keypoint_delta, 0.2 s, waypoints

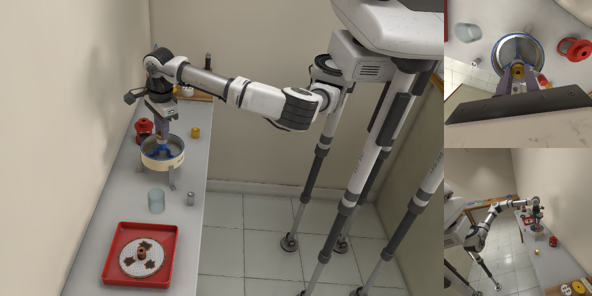R -131 640 844, -1 100 1, -60 -1 80, 25. Camera 801, 5 63 78, 100 -7 0

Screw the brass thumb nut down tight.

R501500499480500501521500500
